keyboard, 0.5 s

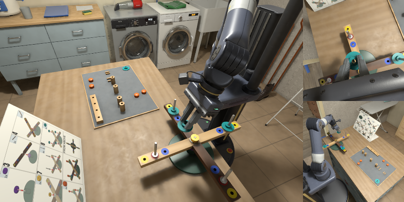R 119 409 352, -35 93 -12, -34 -1 94, 22. Base. Camera 636, 1 67 74, 100 -2 0

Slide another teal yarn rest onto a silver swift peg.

> d84 f16 s85 q2 x22
